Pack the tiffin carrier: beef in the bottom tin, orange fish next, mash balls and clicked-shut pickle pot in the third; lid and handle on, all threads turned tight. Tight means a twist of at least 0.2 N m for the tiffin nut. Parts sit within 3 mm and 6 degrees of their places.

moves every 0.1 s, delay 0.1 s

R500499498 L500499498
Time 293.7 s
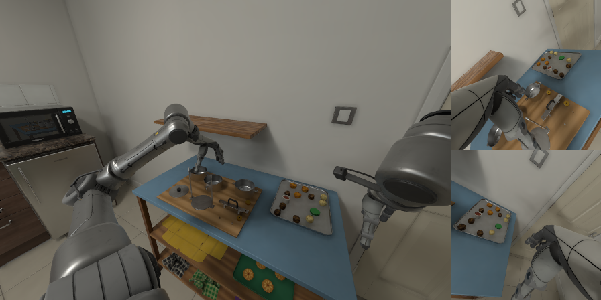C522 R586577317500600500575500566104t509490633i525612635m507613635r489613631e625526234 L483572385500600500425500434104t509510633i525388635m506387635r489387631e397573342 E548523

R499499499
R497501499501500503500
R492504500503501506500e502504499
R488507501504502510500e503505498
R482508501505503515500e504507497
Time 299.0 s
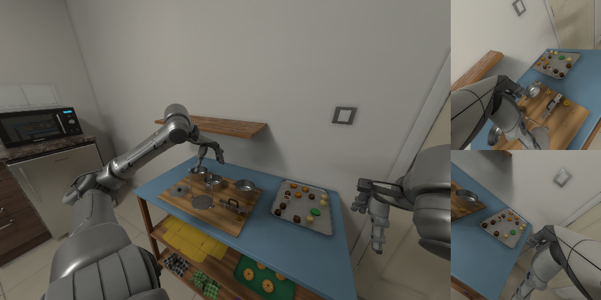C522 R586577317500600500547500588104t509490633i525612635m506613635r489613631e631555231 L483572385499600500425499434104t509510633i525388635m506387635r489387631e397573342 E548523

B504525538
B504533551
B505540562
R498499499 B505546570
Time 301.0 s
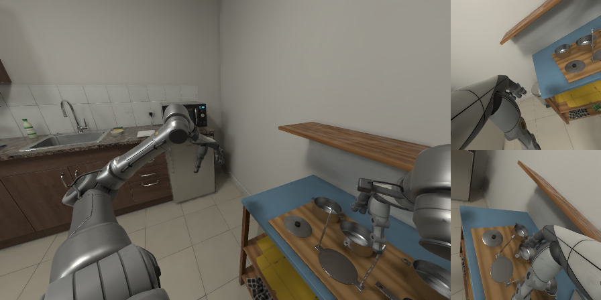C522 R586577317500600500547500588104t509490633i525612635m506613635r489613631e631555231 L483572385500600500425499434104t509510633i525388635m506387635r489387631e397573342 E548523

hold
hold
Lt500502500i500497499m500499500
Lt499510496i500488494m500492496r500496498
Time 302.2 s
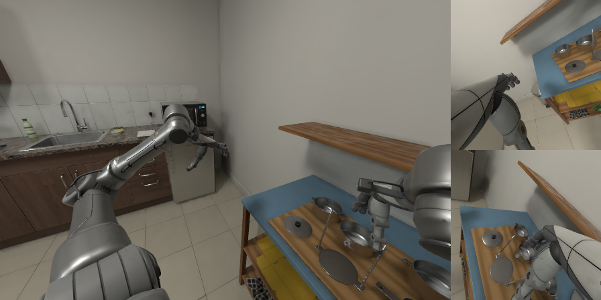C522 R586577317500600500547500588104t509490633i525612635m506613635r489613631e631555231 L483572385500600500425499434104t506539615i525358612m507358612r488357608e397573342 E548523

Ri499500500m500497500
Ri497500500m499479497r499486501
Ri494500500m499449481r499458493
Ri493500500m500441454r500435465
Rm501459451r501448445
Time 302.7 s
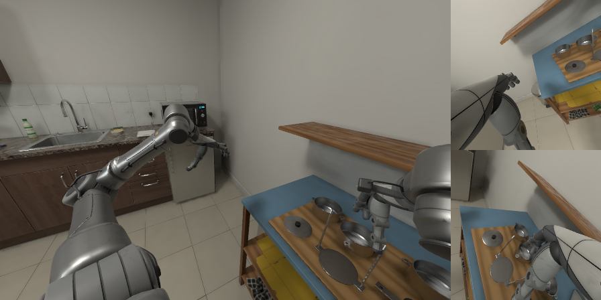C522 R586577317500600500547500588087t509490633i520612635m506574625r488583629e631555231 L483572385500600500425499434104t506539615i525357612m507358612r488357608e397573342 E548523

Rm501485466r502474453
hold
Rm500500496r501499493
Rt500503501i499499500r500500495 Li500502501m500500501r500501501
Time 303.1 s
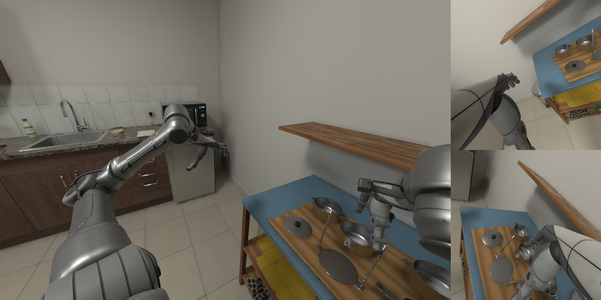C522 R586577317500600500547500588073t509490633i517611635m506547582r489543576e631555231 L483572385500600500425499434104t506539615i525357612m507358612r488357608e397573342 E548523

R505502497t501506501i499496501 L506501497500501500500t500497502i500505504m500504504r500504504
R513505493501500501500t501509500i499493500 L515504494500503500500t500496503i500505505m500505505r500505505
R528511488501501502500t502510500i500492500 L530509490500506500500t500495503i500504504m500505505r500505505
R542516483502501503500t501510500i500493499 L545513486500510500500t501495503i500504504m500504504r500505505
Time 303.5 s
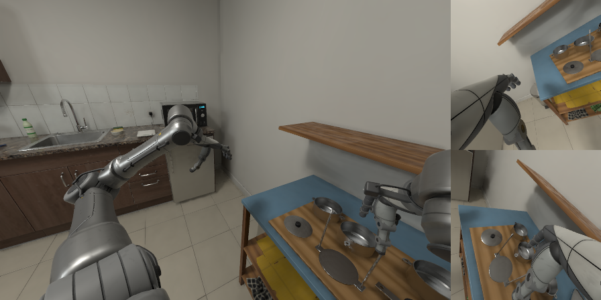C522 R590579316499600501547500588061t510498634i516603636m506547580r489543572e632556228 L488574384499600499423499436104t506536617i525362616m507362616r488361612e398572343 E548523

R553521479503502505500t501510500i500493499 L557517484501513500500t500499501i500501501m499500500r500504504
R558524476503502506500t502510500i500492500 L563519482501516499500t500496503i500503502m500501501
R558524476503502506500t502510500i500490500 L563520482500517498500t500499501m500502502e529470522
R555522478504502505500t501509500i500489500 L559519483500517498500t500498501i500501501m500501501e538490526
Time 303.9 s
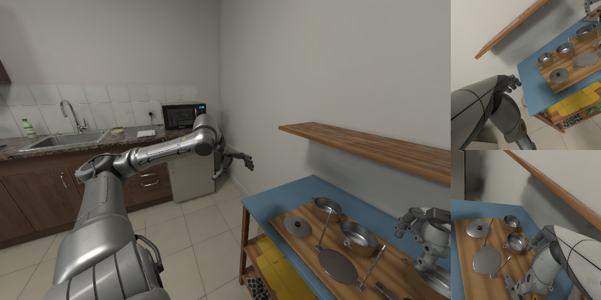C522 R611588308492600504550501587044t512510634i516593635m506547580r489543572e638565209 L511582378498600500412498452104t506532620i525365619m506363618r489365617e404560350 E548523

R554522478504502505500t500502500i500496500m500500499r500501499 L557519484500518498500m500501501e548522530
R557524477503502505500t500498500m500499500 L562520482500521498500i500500501m500501501
R560525476503502505500t500500501i500498500 L566521481500523498500i500501501
R562525476503502505500t500502500r500500501 L568521480500524499500
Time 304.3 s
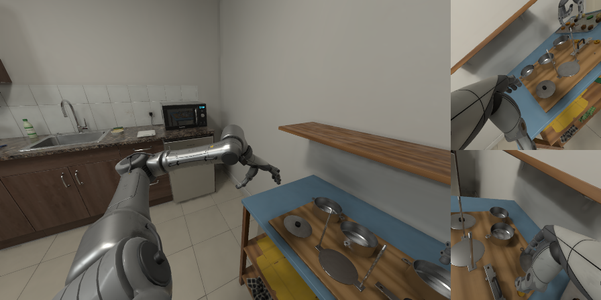C522 R634598299485598508552501586037t513514634i516587636m506547580r489544571e639572189 L535590371499600500403499478104t507531620i525366620m506365620r489366617e423564361 E548523

R561525475504502504500 L567521480501524499500
R560525475503502504500t500503500 L567521480501524498500
R559525476503502504500t500500499i500498500m500501500e498504486 L566521480500524498500
R560524476503501503500t500504499i501493499m500500497r500500497 L566521481500524499500
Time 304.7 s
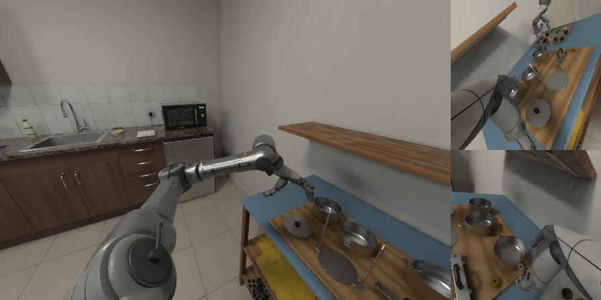C522 R656608291479597513553501585033t513516634i516584635m506546580r489544572e637576176 L559598365499600500400499507104t507531620i525366620m506366621r489366617e452577368 E548523

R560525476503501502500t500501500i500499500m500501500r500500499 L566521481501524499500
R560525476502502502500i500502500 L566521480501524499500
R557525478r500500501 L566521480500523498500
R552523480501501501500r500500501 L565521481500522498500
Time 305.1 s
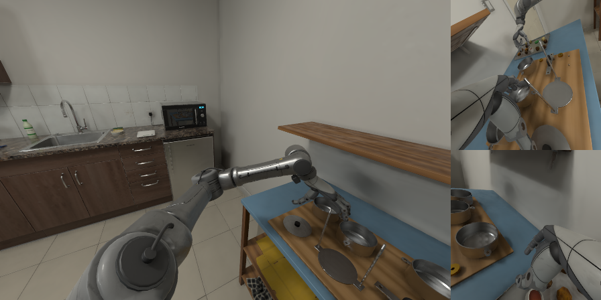C522 R681618281474595517555500584030t513518634i516582635m506547580r489544570e637578174 L586608357499600500409499540104t507531620i525366620m506366621r489366617e481583367 E548523

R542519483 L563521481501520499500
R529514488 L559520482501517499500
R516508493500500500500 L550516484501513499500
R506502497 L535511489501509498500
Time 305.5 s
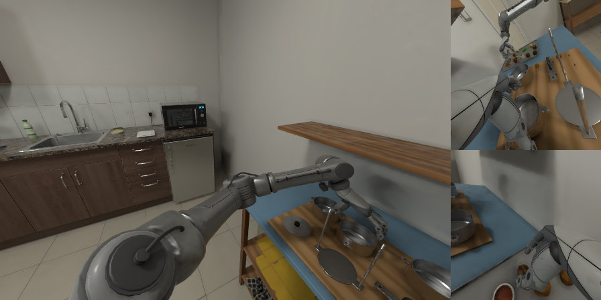C522 R699627274472594518555500583032t513518634i516584635m506548580r489544571e636580181 L611617350499600500424499565104t507531620i525366620m506366621r489366617e510582357 E548523

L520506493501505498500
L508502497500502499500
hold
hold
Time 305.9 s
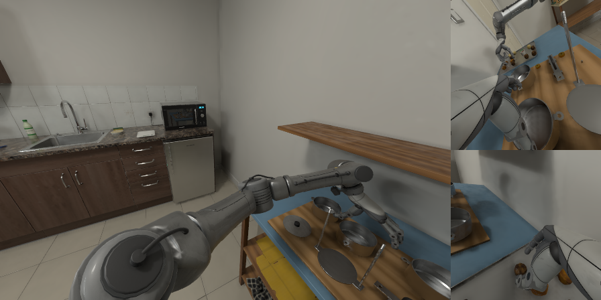C522 R701628273472594518555500583032t513518634i516584635m506548580r489544571e637580183 L622620347499600500430500571104t507531620i525366620m506366621r489366617e522580349 E548523

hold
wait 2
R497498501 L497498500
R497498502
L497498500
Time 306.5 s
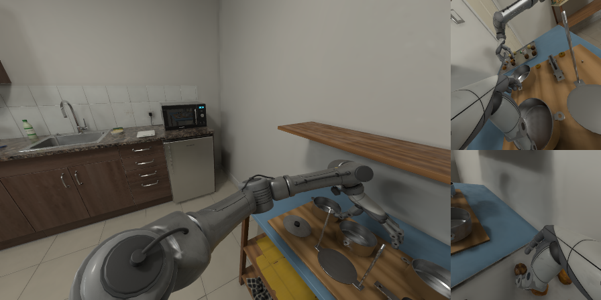C522 R701628274472594518555500583032t513518634i516584635m506548580r489544571e637580183 L622620347500600500430500571104t507531620i525366620m506366621r489366617e522580349 E548523

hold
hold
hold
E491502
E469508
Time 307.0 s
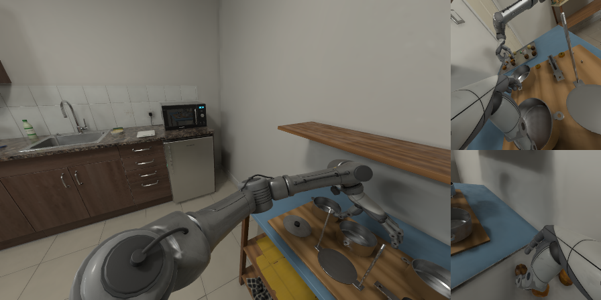C522 R701628274472594518555500583032t513518634i516584635m506548580r489544571e637580183 L622620347500600500430500571104t507531620i525366620m506366621r489366617e522580350 E548523

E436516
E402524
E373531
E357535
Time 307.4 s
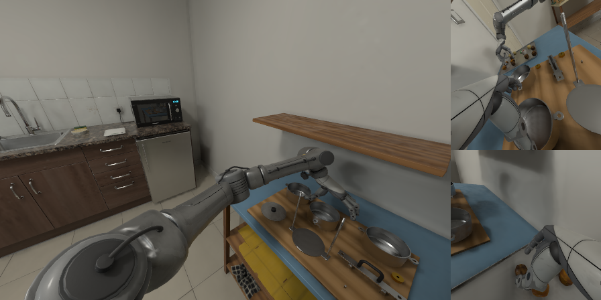C525 R687627314469594512537500593032t513518634i516584635m506548580r489544571e642579213 L595619370500600500417500555104t507531620i525366620m506366621r489366617e496579352 E536525

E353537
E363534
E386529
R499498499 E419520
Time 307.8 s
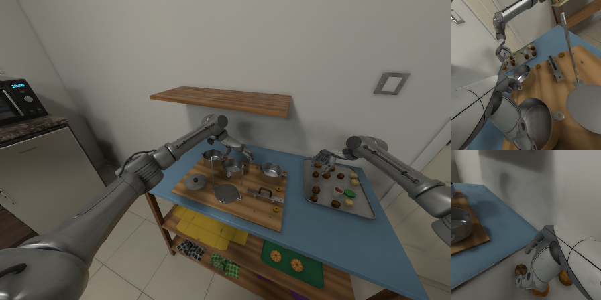C534 R605623406468594493479500598032t513518634i516584635m506548580r489544571e625575297 L498615400500600500400500499104t507531620i525366620m506366621r489366617e426575330 E502534

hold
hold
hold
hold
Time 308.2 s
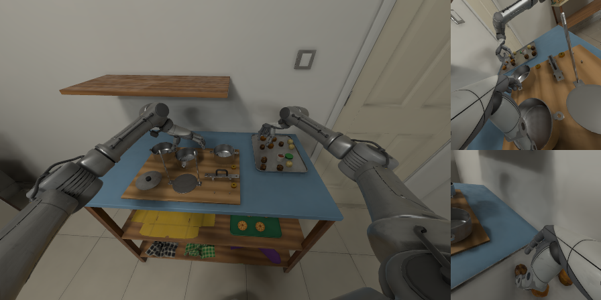C538 R554622429471594484453500588032t513518634i516584635m506548580r489544571e602574329 L452614395500600500404500473104t507531620i525366620m506366621r489366617e401574308 E487538

hold
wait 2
R498497490501501500500 L499499498503503501500
R498496481501503500500 L499500497506506501500
R498496466500505500500 L500500496508507502500
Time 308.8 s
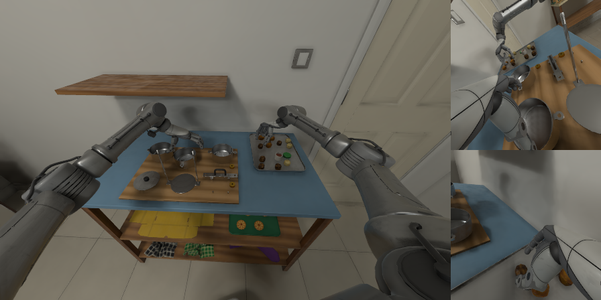C538 R551621428471594484453500588032t513518634i516584635m506548580r489544571e602574329 L449614394499600501404500473104t507531620i525366620m506366621r489366617e400574306 E486538

R497496455500507500500e538498472 L500500496507507501500
R496497448500509500500 L499500497504505501500
R495499449500509500500
R495502460499507501500 L499499499
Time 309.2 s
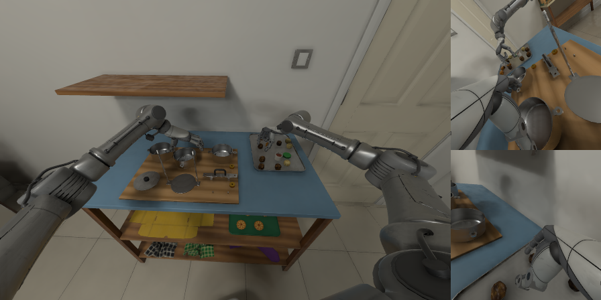C538 R550620415471595488460499592032t513518634i516584635m506548580r489544571e618573317 L449614394498600510402500481104t507531620i525366620m506366621r489366617e398576305 E486538

R497503473499505501500
R498502487
hold
hold
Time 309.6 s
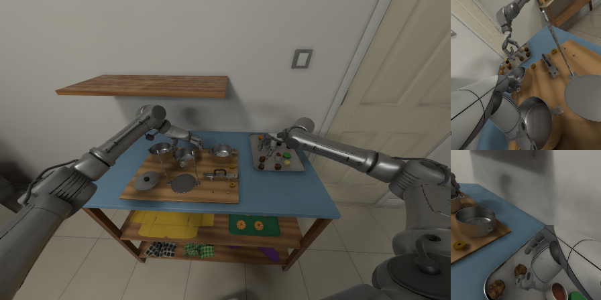C538 R548621401469595491469499595032t513518634i516584635m506548580r489544571e626573310 L449614394498599510402500482104t507531620i525366620m506366621r489366617e398576306 E486538

hold
hold
L499504498t500499504i500503503m500504503r500504503
L499510499501500500500t500496505i500505504m500505504r500505504
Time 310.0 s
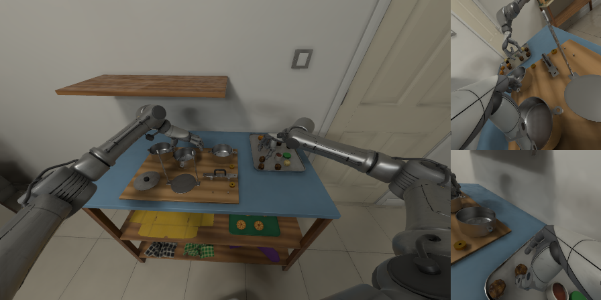C538 R548622401469595490469500595032t513518634i516584635m506548580r489544571e625573310 L449614394498599510402500482104t507531620i525366620m506366621r489366617e398576305 E486538

L499515499t500495504i500505504m500505504r500505504
L499517499t501495502i500506504m500505504r500505504
L500516498i500505504m500505504r500505504
L500513498t500499501i500505504m500505504r500505504
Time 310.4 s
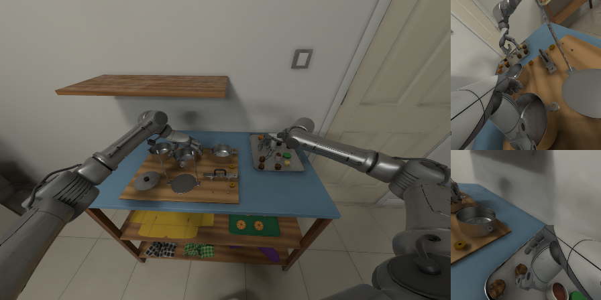C538 R548622401469595490469500595032t513518634i516584635m506548580r489544571e625573310 L449621394498599511402500482104t507526625i525373625m506373626r489372622e399579305 E486538

L499507499t500499500i500505504m500505504r500505504
L499502499t500497500i500506504m500505504r500506504
Li500506504m500506504r500506503
Lt501496501i500507504m500506503r500507503
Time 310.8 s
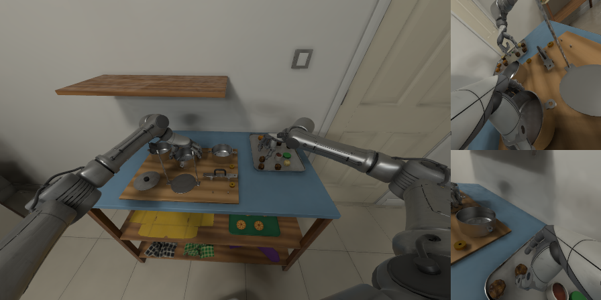C538 R548622401469594490469500595032t513518634i516584635m506548580r489544571e625573310 L449624394498599511402500482104t507522627i525379631m506379631r489379627e399581304 E486538

Lt501496502i500507504m500507503r500506503
Lt501495503i500508503m500506503
Lt501495503i500507502m500505502r500504502
Lt500499500i500501500m500505500r500504501
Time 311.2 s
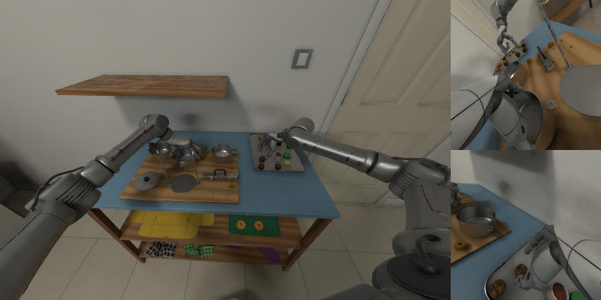C538 R548622401469594490469500595032t513518634i516584635m506548580r489544571e625573310 L449624394498599511402500482104t508519628i525386634m506386635r489385630e399581304 E486538

Lm500505500r500504500
Lm500505500r500505500
Lm500506500r500505500
Lr500506500
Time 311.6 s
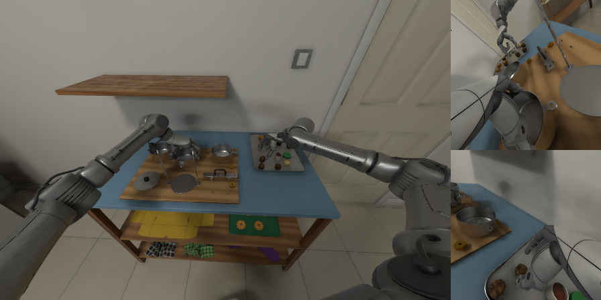C538 R548622401469594490469500595032t513518634i516584635m506548580r489544571e625573310 L449624394498599511402500482104t508520628i525388635m506392635r489391631e399581304 E486538

L499498498t500497501i500501500m501500500r500503500
L499496498t500486504i500506502m500503500
L499488499t500474506i499513503m500506500
L500478498500498500500t500467506i499518504m500510501
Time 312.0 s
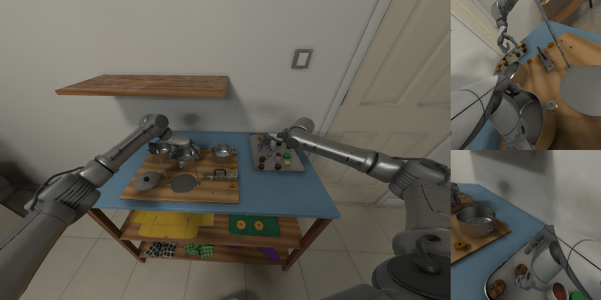C538 R548622401469594490469500595032t513518634i516584635m506548580r489544571e625573310 L449623394498599511402500482104t508517629i525388635m507393635r489395631e399580304 E486538

L501463491500491500500t499472503i499521504m500515500r500508501
L503451483500482500500t499475502r500510502
L504442475500473500500t498476502
L506441470500466499500t498477502m499519501
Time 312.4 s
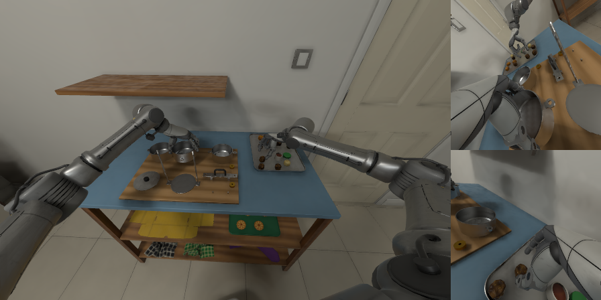C538 R548622400469594490469500595032t513518634i516584635m506548580r489544571e626573309 L449607390496599510406500465104t509511632i526387634m507388635r489390631e393577302 E486538

L507445470500460499500t498477502r501510502
L508452472500457499500t498476502i497521505
L508458476499456499500t498476502r501509502
L507464479499457499500t497477501i497523505
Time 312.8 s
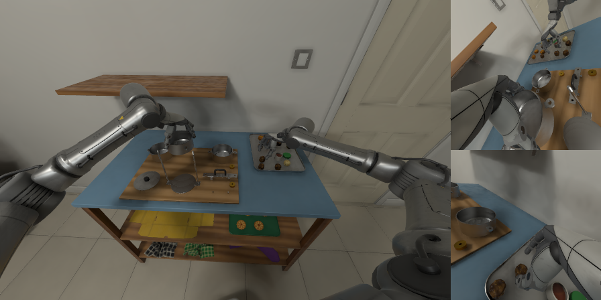C538 R548622401469594490469500595032t513518634i516584635m506548580r489544571e626573310 L452586378491599507441501419104t508512632i526385634m506387635r488390631e385573298 E486538

L505471481499462499500t497477501i497524505r501508501
L503477482500467500500t497477501m500520500e514484513
L501482476499471500500t497478501i497524505e505476508
L499487471499474500500t496478501r501509502e497470503
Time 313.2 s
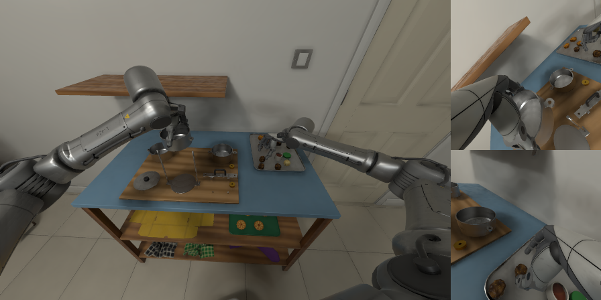C538 R548621401469594490469500595032t513518634i516584635m506548580r489544571e625573310 L454574371490599502490501401104t509511632i526386634m506387635r488389631e388566302 E486538

L498498475499480501500t496479501e496474501
L498510484499487501500t496479501r502510502e497483500
L499518493498493500500t495479501r502509502e494490497
L499519498t495479501e493490496
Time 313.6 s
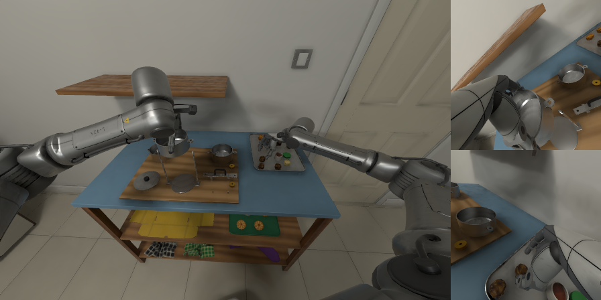C538 R548621401469594490469500595032t513518634i516584635m506548580r489544571e625573310 L454575362490599500515501401104t509512632i526386634m506387635r489389631e386556303 E486538

L499512499t495479501i498524505e495493497
Lt495480500r501508501e500499500
Lt495480500
Lt494480500i497525505
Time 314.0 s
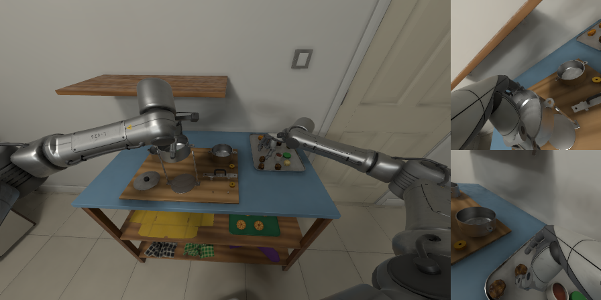C538 R548621401469595490469500595032t513518634i516584635m506548580r489544571e625573310 L454580362490599498516500401104t509511632i526386634m506387635r489389632e384554302 E486538

Lt494481500
Lt494482501r502508501
R499500498t501502500i500499500 L499500498t493482501m500520501
R500505498t501505500i500495500 L500504498500500502500t493482501r502508501e501496501
R501512498t501505500 L500509497499500503500t493481501r501508501e501494501
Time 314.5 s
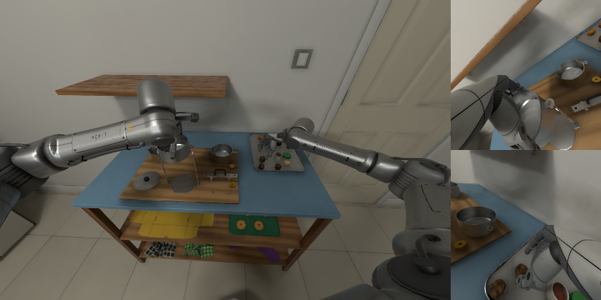C538 R548622401469594490469500595031t513518634i516584635m506548580r489544571e625574310 L454580362490599498516500401104t509511632i526388635m507389635r489390632e384555301 E486538

R501517499t501504500i500495500 L500510498t493481500m500519500r501508501e501495501
R500517499t501504500i500495500 L499508499499500501500t493481500e500497500
R499510499t501504500 L499507499t493481500e500500500
Rt501504500i500496500 L499508498t493481500e500502500
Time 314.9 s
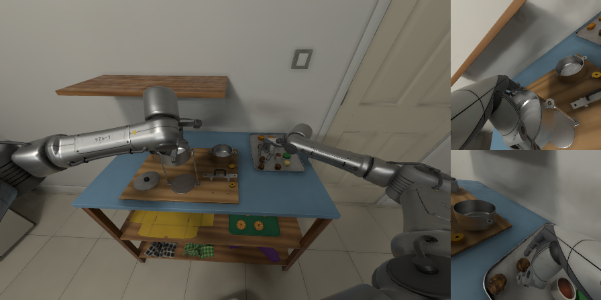C538 R549629401469594490469500595022t514524634i517577635m506548580r489544571e625577309 L454585362487599497516499401104t509511631i526388635m507389635r489391632e384553301 E486538

Rt501504500i500495500 L499513498t493481501r501509501
R500498499t501504500 L499517499t493481501
Rt501504500i500495500 L500527499t493481501i497523504
Rt501504500i500495500 L499534499t494480501
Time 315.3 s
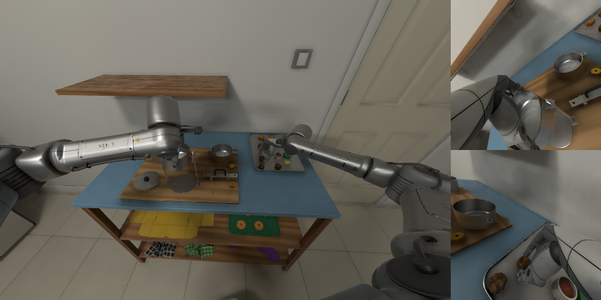C538 R549629401469594490469500595016t515528634i517573635m506548580r489544571e625577309 L454590362487599497516499401104t509513631i526389635m507390635r489392632e384555301 E486538

Rt501504500i500495500 L499538498t494480501
Rt500503499i500497499m500499499r500500499 L499538498t494480501m500518500r502508501
Rt500505498i500495498m500500496r500500497 L500538499t494480501e501520497
Rt500505498 L500537499t494480501
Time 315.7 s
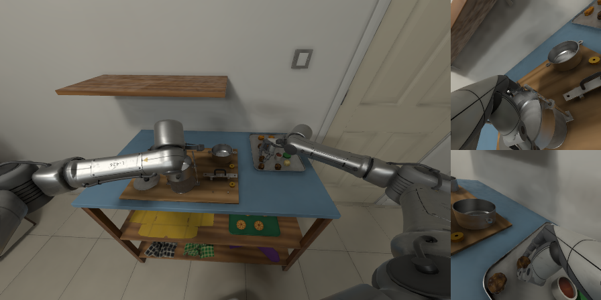C538 R549629401469594490469500595013t515530635i517571636m506547580r489544571e625577309 L453605362487599497516499401104t508513631i525391636m507391636r489393632e384564300 E486538

Rt501508499i501493499m500500497r500500497 L499532499t494480502i497520504
Rt501507499m500500497r500500497 L499526498t494480502r501507501
L499519498t494479502
Rt500507499i500493498m500500497r500501497 L500512499t494479501m500517500
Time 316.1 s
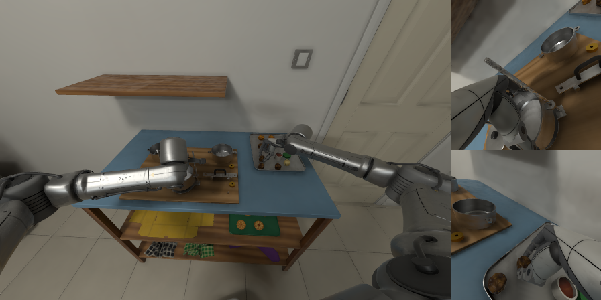C538 R549629401469594490469500595012t515531634i517570636m507547576r489544567e625577309 L454619362487599497516499401104t508514631i526389635m507391636r489393632e384572298 E486538

L500505499t494479501r502507501
Rt500507499m500500497r500501498 Lt494479501
Lt494479501m500517500
Lt494479501r502507501
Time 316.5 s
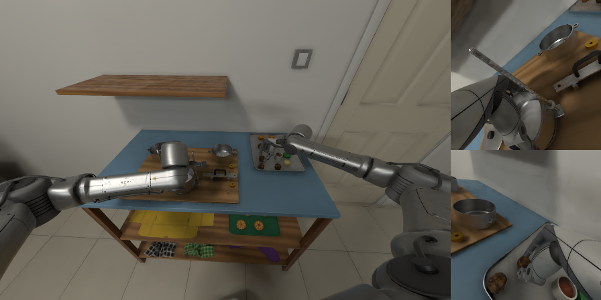C538 R549629401469594490469500595012t515531635i516569635m507548573r489545564e625577309 L454622362487599497517499401104t508514631i526388635m507391636r489393632e384574298 E486538

Lt495485502i498518504m500513501r501505501
R499499499 Lt498495501i499506502m500504501r500502500
Rt500507498 L499499499t500500499i500499500m500499500r500499500
Rt500507498 Lt500500499
Rt500507498 L499498498i500499500m500499500r500499500
Rt500507499 L499491498t500500499m500499500r500499500
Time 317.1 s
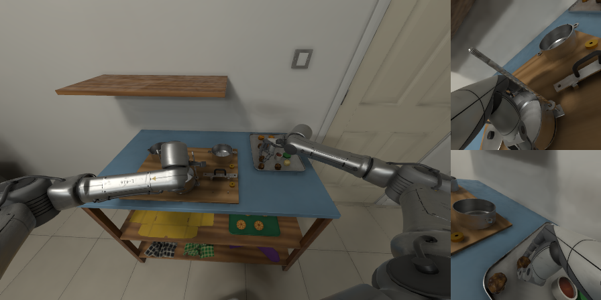C538 R549629401469594490469500595012t515531634i516569635m507548571r489545564e625577309 L454622362487599497516499401104t508516629i526386634m507390636r489391632e384574298 E486538

R499497499t500507499 L499481498t500502499i500497498m500497499r500497500
R499490499t500507499 L500469499t499506497i499490494m500490494r500491496
R499481499t500507498 L500462499t499510497i499487493m500487492r500487493e500477506
R498475498t499507498 L499458499t498512496i499488492m500485491r500485491e500473506
